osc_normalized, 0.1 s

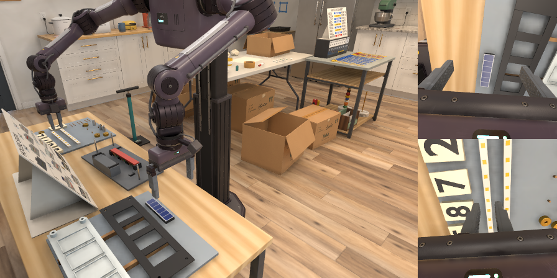R 476 -442 86, 0 0 -100, -100 7 0, 24. L 499 378 157, 0 0 -100, 100 -7 0, 110. Base. Camera 913 873 618, -67 -59 -46, -66 76 -1

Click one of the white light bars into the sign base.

[0.002, -0.004, -0.087, 0.000, 0.000, 0.000, 0.57, 0.000, 0.000, 0.000, 0.000, 0.000, 0.000, -1.00, 0.000, 0.000, 0.000]
